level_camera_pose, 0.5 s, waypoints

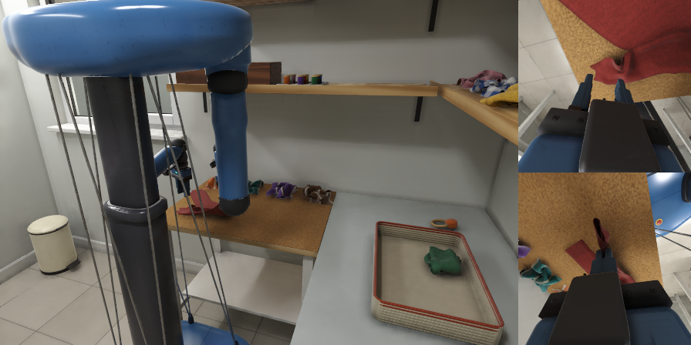R -132 558 1218, 8 99 12, -56 14 -82, 4. L -365 586 1341, 0 100 3, 73 3 -68, 43. Base. Camera 1460, -1 35 94, 100 2 0
R467639555508599512444514418004 L409647585500600503573503432043 B500500500

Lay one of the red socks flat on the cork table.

R467639555508599512444514419006 L411649581500600500596501471050
